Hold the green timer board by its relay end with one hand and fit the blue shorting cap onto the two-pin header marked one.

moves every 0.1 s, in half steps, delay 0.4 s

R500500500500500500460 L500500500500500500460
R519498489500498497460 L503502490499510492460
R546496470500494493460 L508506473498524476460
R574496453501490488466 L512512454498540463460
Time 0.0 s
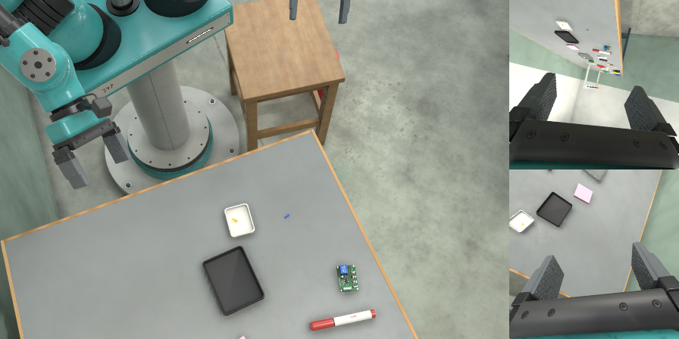C566 R432717344540558429454447429094 L531728436492560420600509497094

R591494444501486483500 L512514441496550452460
R603498441502484481500 L511518436494556448460
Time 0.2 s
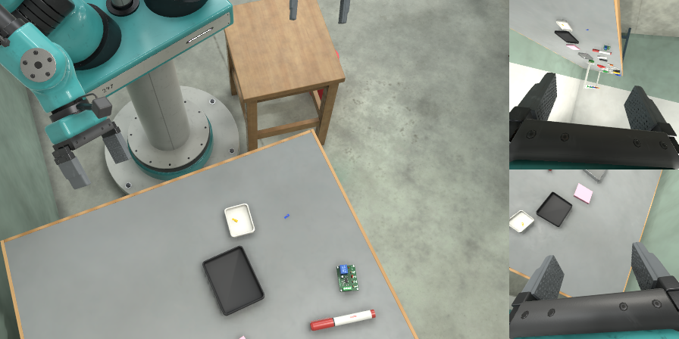C566 R433717344541558429454447429089 L531727436492559420600509496089

R609500440503482482500 L509518432493562444460
R611506444505482484500 L508522430491564443465
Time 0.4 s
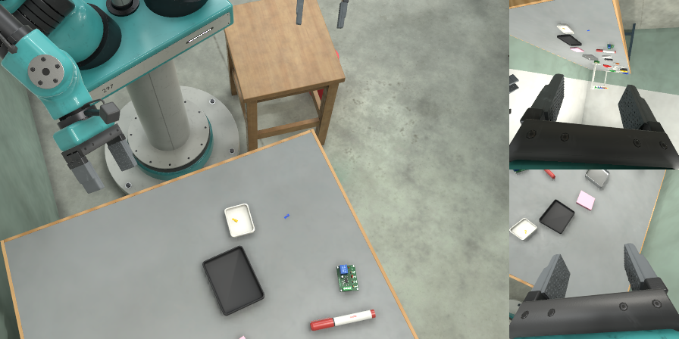C566 R439716340545557431454448428071 L532728432489560421599498485071

R611510447505482484500 L506526429490564444500
R612514452505480484500 L505528428487564445500
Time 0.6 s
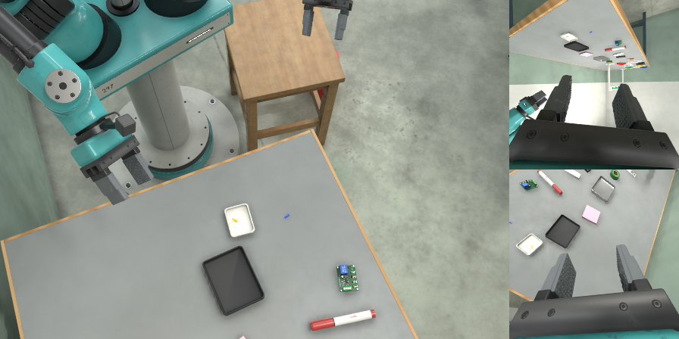C566 R452716332554553435455453424050 L534731424483561423588475461048

R610518458507480485500 L502530428487564445500
R609522463508480486500 L497532428487566445500
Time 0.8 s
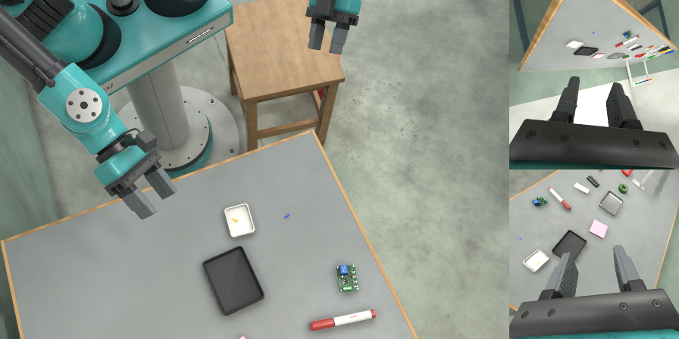C566 R461717327559552438457456421050 L534732418479563425575460447035

R606526467509480489500 L495534431484566448500
R603532473509480492500 L492536431483566449500
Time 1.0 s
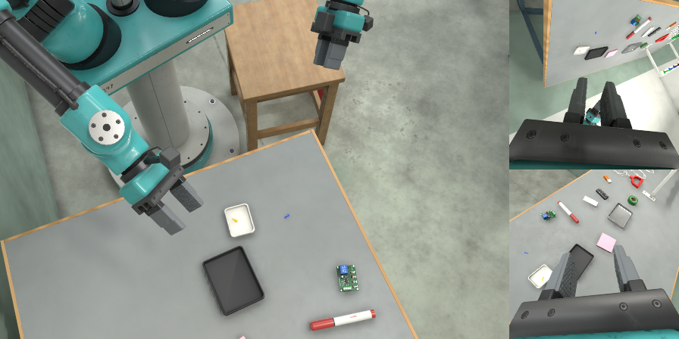C566 R473718322566550443460460418050 L535735410475564428550445433017

R600540478510482493500 L491538430483568449500
R598546484510482493500 L489540429480570450500
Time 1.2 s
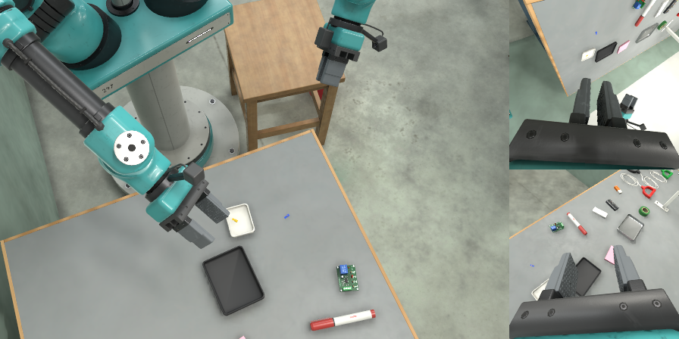C566 R485721318573547450464464414050 L535738402471567432519434427013

R593550490512482494500 L487542432481568453500
R590556494512480497500 L481544433481570453500
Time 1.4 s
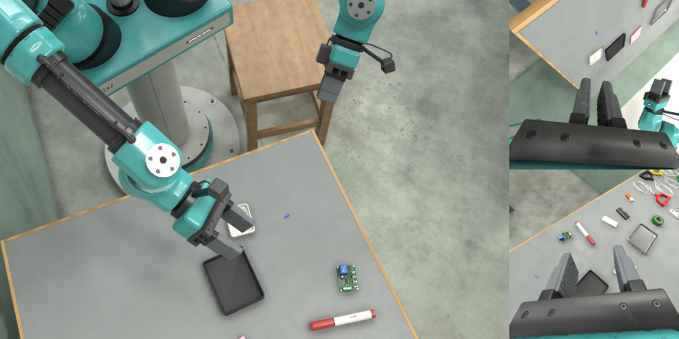C566 R499725314579546459471470409050 L534743393466569436481429433013

R585560497511480499500 L480544434480570454500
R582564502511482499500 L480546434478570456500
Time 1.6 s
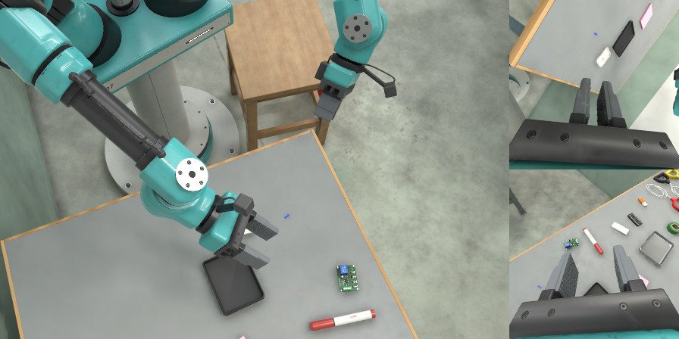C566 R507729312581546465475473407050 L533746387463571440458430443013

R575568507513484500500 L477548437477572457500
R570572511513484503500 L475550438479574459500
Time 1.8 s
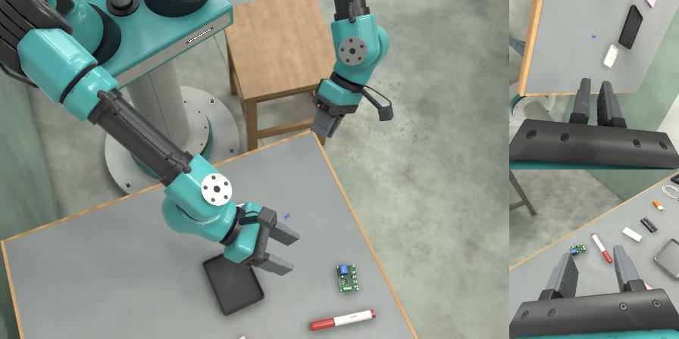C566 R517735311584546472481478404050 L532751380461574445433436462013

R566576515514482505500 L472552438479574459500
R561576519512484507500 L471550443479570461500
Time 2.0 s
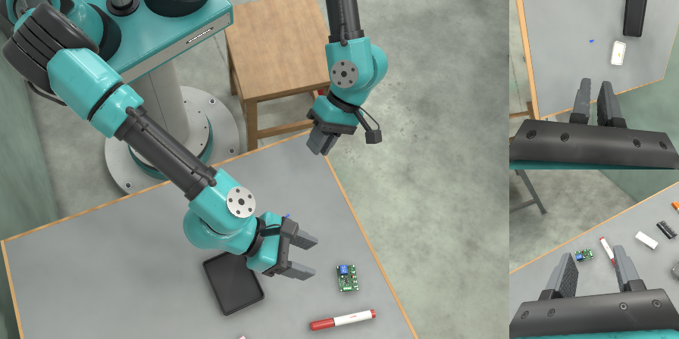C566 R526741311586547481488482402050 L530756373460576450416447487013

R553576520512486507500 L472550448481568465500
R541566522511488506500 L474544455483560472500
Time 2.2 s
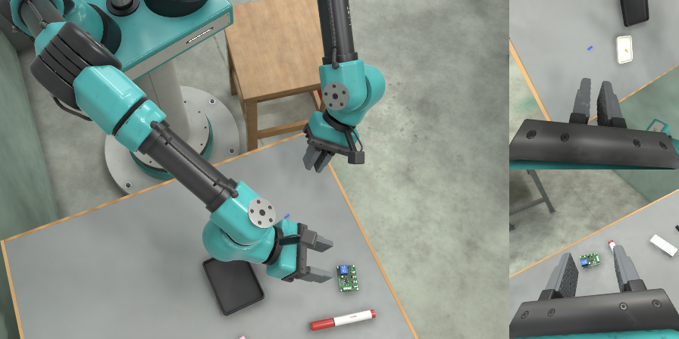C566 R534749312587548489494487401050 L527761366458579455409461516013

R529554517508492506500 L478534466486546479500
R519532512505494504500 L486520479491530486500
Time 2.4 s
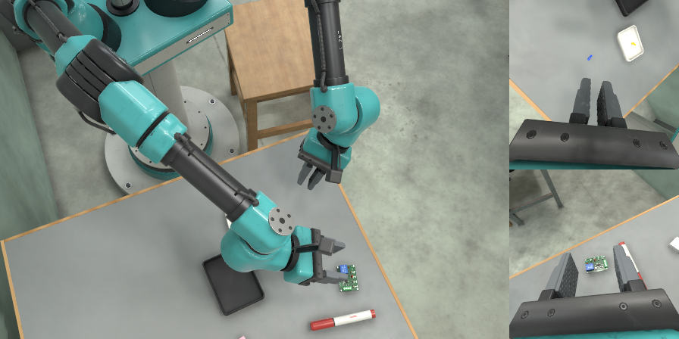C566 R541757314586551497501492400050 L524767359458582460413477543013

R508516503
hold
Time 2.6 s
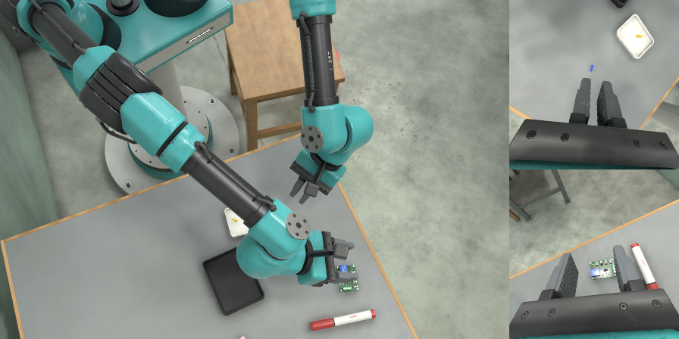C566 R546765316585553504506497400050 L521772354459584465425490565013

hold
L500502500
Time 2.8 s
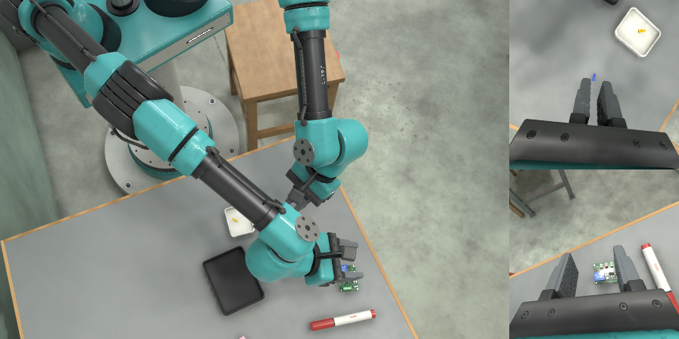C566 R549770318583555508509500400050 L519775350459585467435498576013

hold
L500500500
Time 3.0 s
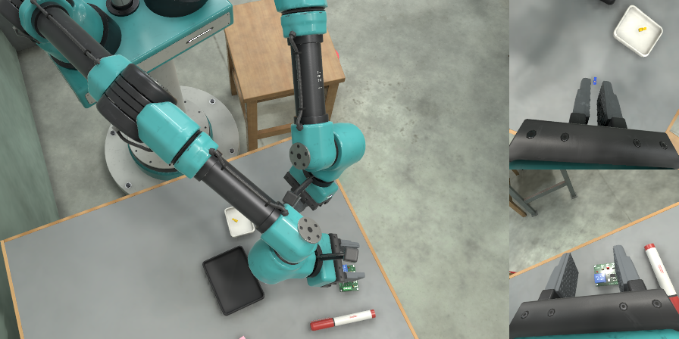C566 R550771318583555508510500400050 L518776350460586468438500578013

hold
hold
hold
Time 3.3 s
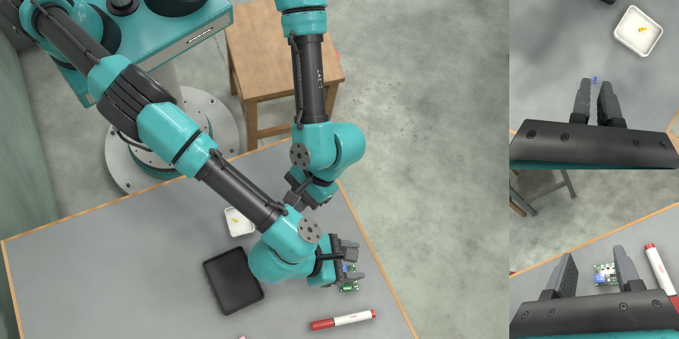C566 R550771318583554508510500400050 L518776350460586468437500578013

R497512500500500500476 L484512491
R494524501500502500500 L471524483
R494534498 L471530483500498500500
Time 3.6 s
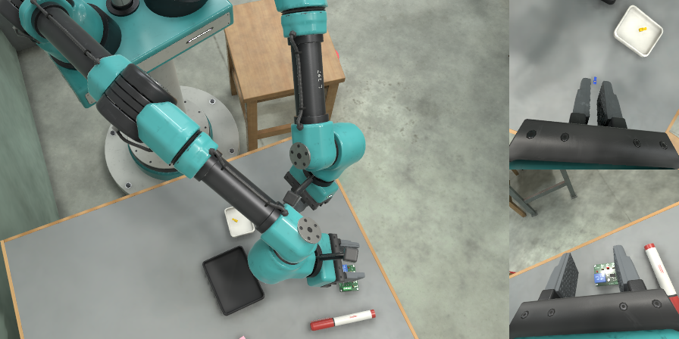C566 R550771318583554508510500400050 L518776350460586468437500578013

R496532499 L479528489
R497530500 L486526492
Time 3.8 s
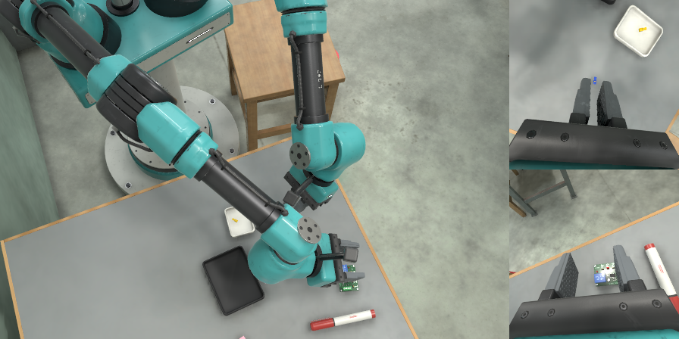C566 R550771318583554508510500400050 L518776350460586468437500578013

R500524500 L491524496
R500520500 L497518498
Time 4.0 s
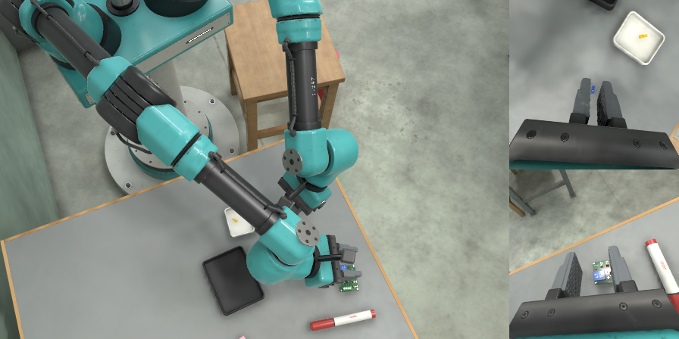C566 R549774318583554508509500400035 L514779347460586468437500578013

R500514500 L498512499
R500508500 L500506500
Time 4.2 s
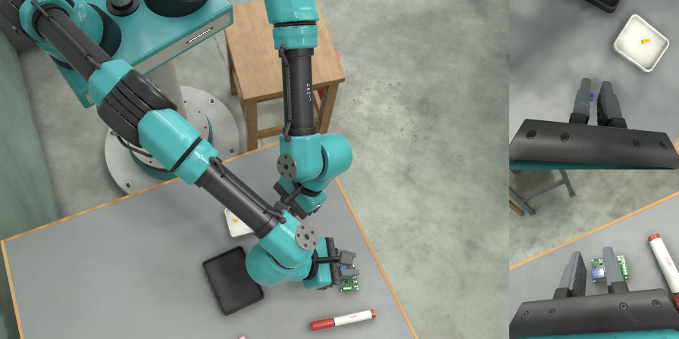C566 R548778318583555508509500400026 L512782346460586467436500577013

hold
hold
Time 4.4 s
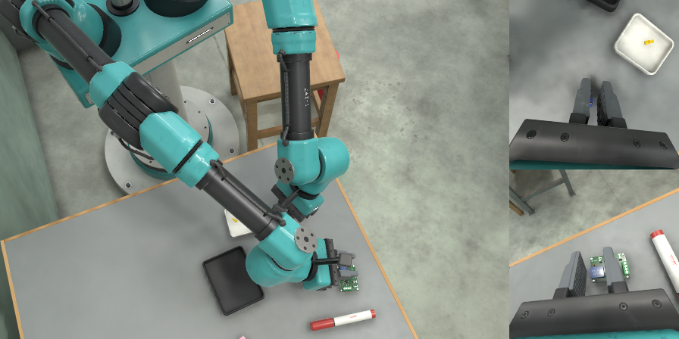C566 R549781318583555508509500400026 L512785346460586468436500577013

hold
R500502500500500500474 L500504500500500500487
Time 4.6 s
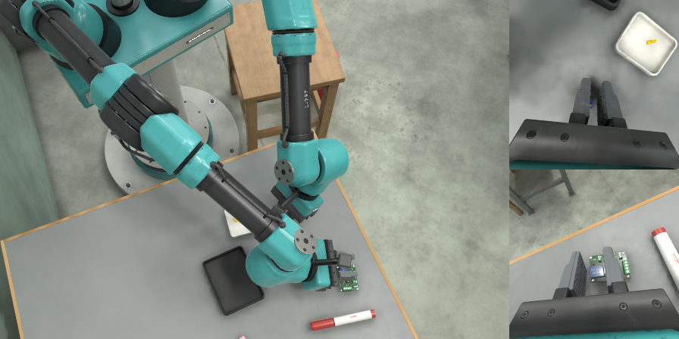C566 R549782318584554508509500400026 L512785346460586467436500577013

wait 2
R500500500
hold
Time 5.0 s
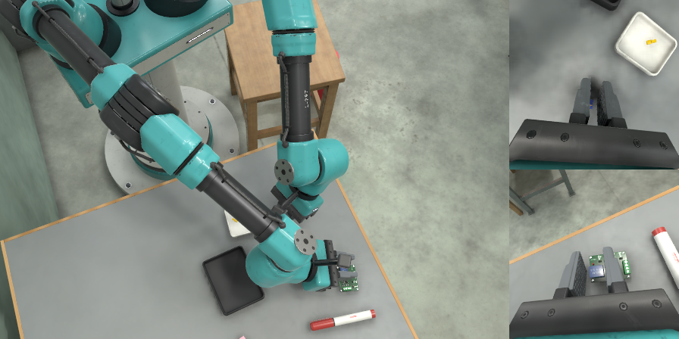C566 R548782318584554508509500400026 L512785346460586467436500577013

hold
R500494500 L502480504
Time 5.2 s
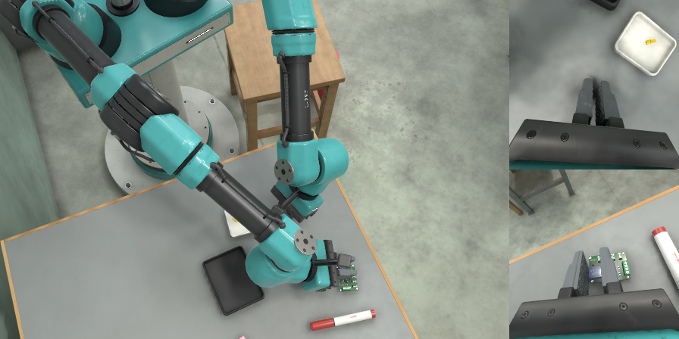C566 R548782318584554508509500400019 L512785346460586468436500577004

R499486502 L507454510499500502500
R494478508503496500500 L512426514498496506500
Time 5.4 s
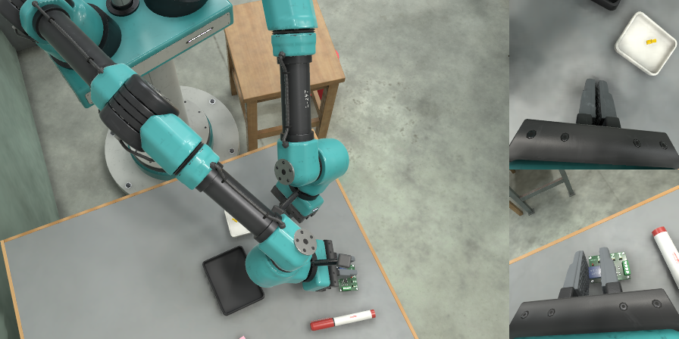C566 R548782318584554508509500400018 L512785346460586468436500577003

R488476516507492498500 L519416512500494513500
R479476527511488496500 L527412501500492520500
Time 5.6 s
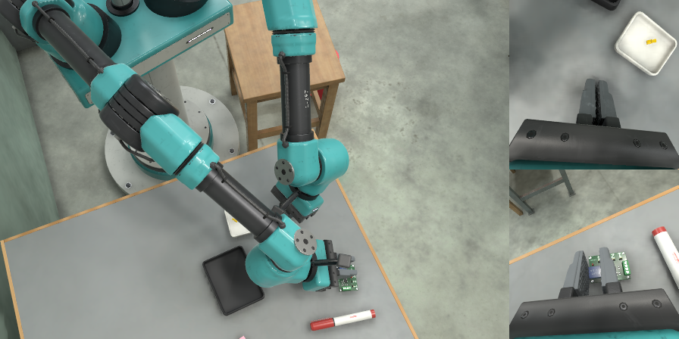C566 R548782318584554508509500400018 L512785346460586468436500577003

R471478538515482494500 L535420487498490529500
R467482543517480491500 L537436475496490535500
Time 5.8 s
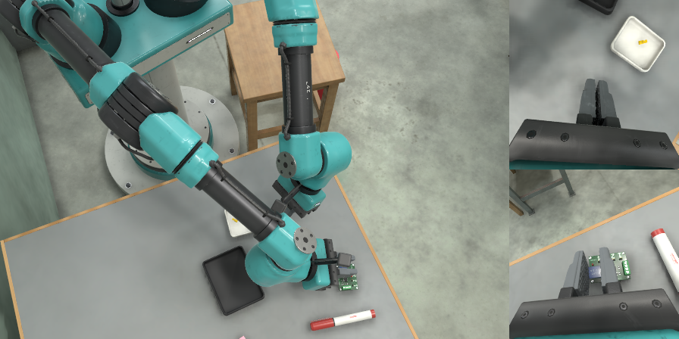C566 R548780318584554508509500400018 L513779347460585467436500577003

R467484540517480488500 L539452469493492535500
R468484541515480487500 L540464465489494534500
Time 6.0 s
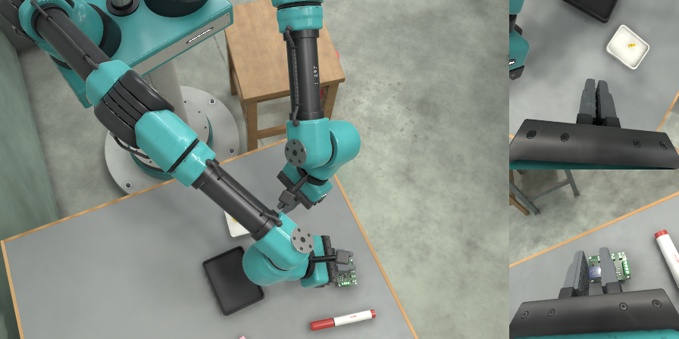C566 R547778320584553512513503401018 L515769348456583466434496575003

R467482540515482484500 L541468466486494535500
R466480537516482482500 L541472469484496533500
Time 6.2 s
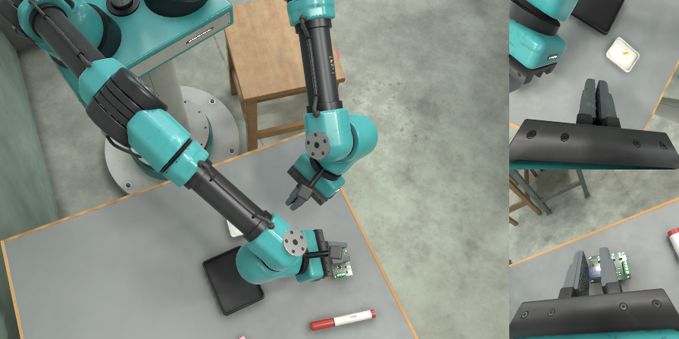C566 R543775325584550521519508402018 L519761346448577463432489572003

R466476534516482479500 L542474472480498533500
R466470532514484478500 L540476478479500531500
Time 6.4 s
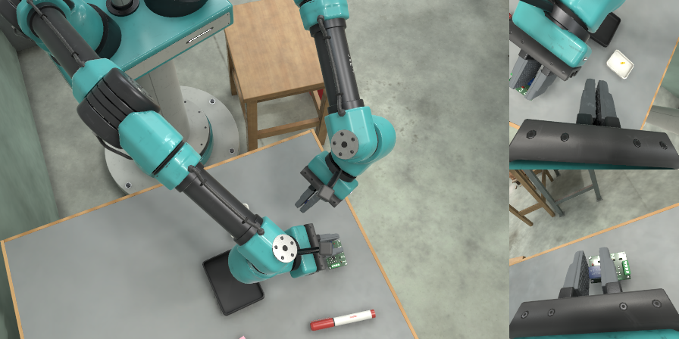C566 R540774329585544530527513405018 L523756343440569459431482571003

R464466530514486475500 L536474482477502530500
R463462529513488473500 L529478489475504526500
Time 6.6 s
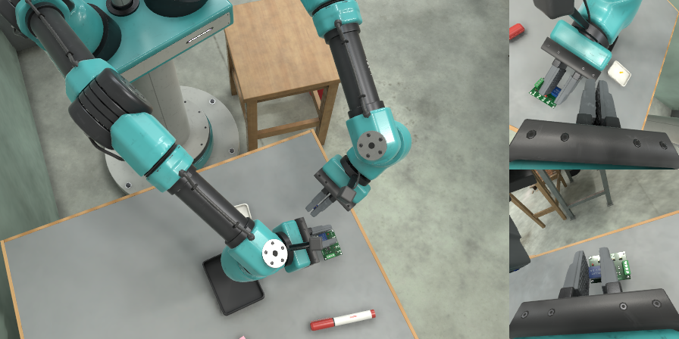C566 R536772333585538537533516407018 L527753339433559455433477570003

R462458524515490471500 L518484496473504525500
R463456519513492470500 L500494500474504521500
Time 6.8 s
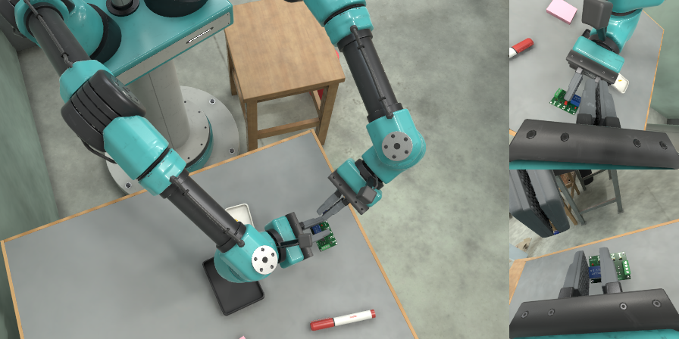C566 R533769337585529544540518410018 L532750336427547451435475572003

R465458516512494471500 L482506504478502516500
R471468511507498478500 L465516506487502510500
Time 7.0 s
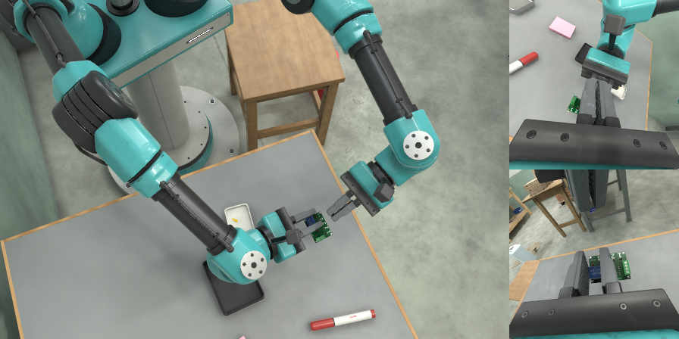C566 R529765340585519549546519413018 L535747335422535448439474574003

R482480507504498485500 L461520508494500505500
R493490502503498492500 L474514505
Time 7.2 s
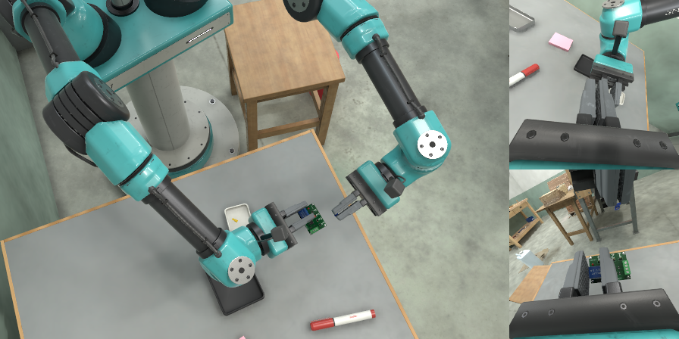C566 R525760343585507552550518416018 L537745334419523446442476578003

hold
hold
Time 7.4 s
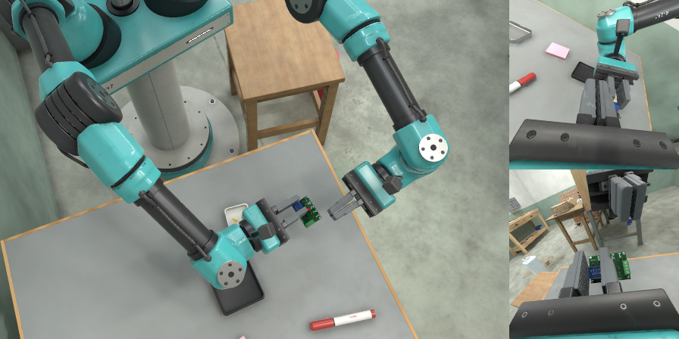C566 R521756344584497554553516417018 L534746335417515446444479580003

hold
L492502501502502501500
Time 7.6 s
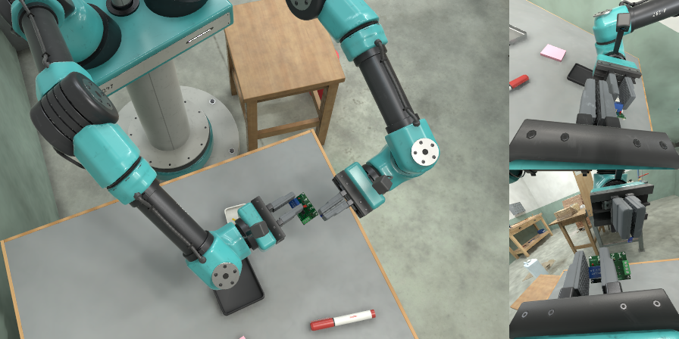C566 R520754345584492554555514417018 L530748336417513445444480580003

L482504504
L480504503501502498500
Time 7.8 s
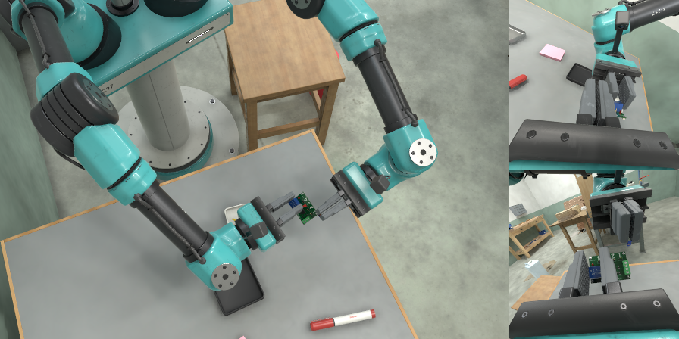C566 R520754345584492554555515418018 L529749336417513445444480580003

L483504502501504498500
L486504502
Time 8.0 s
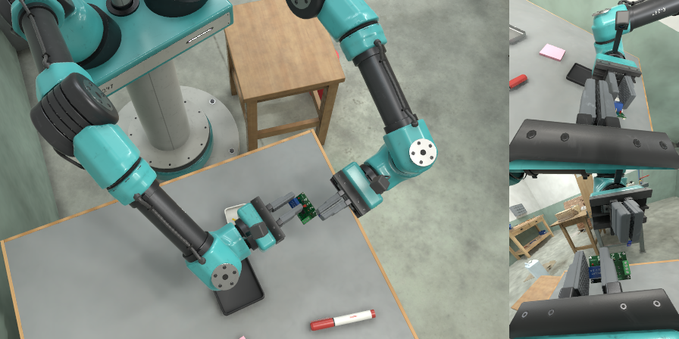C566 R520754345584492554555515418018 L529749336417513446444480580003

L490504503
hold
